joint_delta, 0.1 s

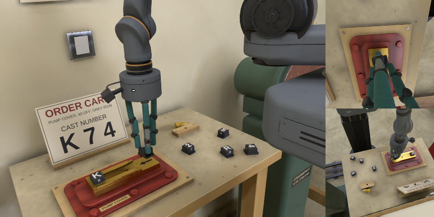R joints -37 14 41 126 -2 14 69, 460 215 960, 0 0 -100, -77 -63 0, 33. Torso joints 906. Base. Camera -86 520 1318, 77 -51 -38, -58 -82 -6

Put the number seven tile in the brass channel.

R473524519492481480615491
